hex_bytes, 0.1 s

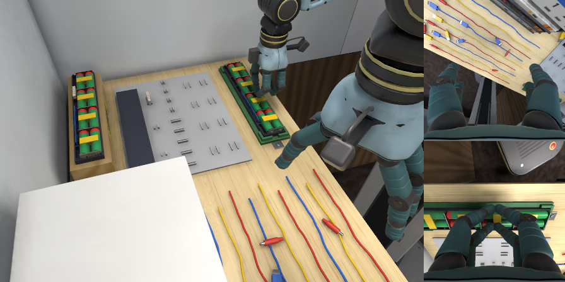R 135 509 657, 0 100 0, 30 0 -95, 0, tips 18 -5 131, 19 8 131, -19 6 131, -19 -7 131. L 146 293 217, 0 100 0, -73 0 68, 112, tips 19 66 131, 19 -66 131, -19 -66 131, -19 66 131. Base. Camera 561, 0 73 69, 100 0 0

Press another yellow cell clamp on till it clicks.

7FE7FB826800800800FFF800800800800800800800800800800800800800806801800800800000800800800800800800800800800800800800800800800
